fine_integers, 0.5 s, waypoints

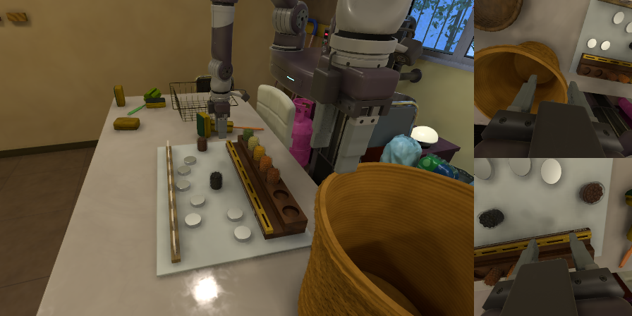R 345 -47 144, 0 0 -100, 0 -100 0, 59. L 294 530 393, 0 0 -100, 0 -100 0, 59. Base. Camera 512 809 582, -22 -81 -54, -97 24 3
34548,-4696,14360,-31414,-10,1,5863,29400,53018,39303,31401,7,26,5856,0,0,0

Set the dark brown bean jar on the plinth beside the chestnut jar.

39927,-13935,11156,-31414,-21,-4,5863,29382,53006,39315,31411,9,28,5856,-9,1,-1
